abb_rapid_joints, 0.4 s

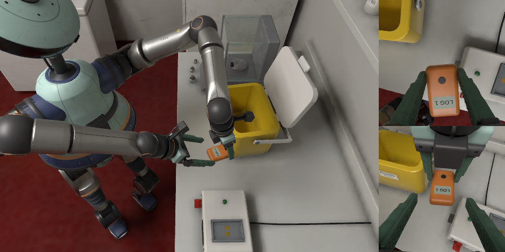R joints 133 -4 -131 94 -23 4 -16, 464 180 280, 33 71 -62, 91 -42 -1, 80. L joints -52 147 51 90 -70 81 109, 499 253 248, 9 20 -98, 91 -42 -1, 49. Torso joints 403. Camera 747 -179 1030, -42 42 -80, 72 70 0
T_ROB_R: MoveAbsJ [133.4,-4.1,-131.5,94.3,-22.5,3.9,-15.9], vmax, fine, tool0;
T_ROB_R: g_MoveTo 80.0;
T_ROB_L: MoveAbsJ [-52.4,146.6,51.5,89.5,-70.4,81.1,109.1], vmax, fine, tool0;
T_ROB_L: g_MoveTo 49.1;
Set_torso [403.0];

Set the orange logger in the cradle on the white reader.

T_ROB_R: MoveAbsJ [131.1,-6.6,-131.8,91.1,-22.6,3.8,-16.0], vmax, fine, tool0;
T_ROB_R: g_MoveTo 75.0;
T_ROB_L: MoveAbsJ [-52.4,146.6,51.5,89.5,-70.3,81.2,109.0], vmax, fine, tool0;
T_ROB_L: g_MoveTo 39.8;
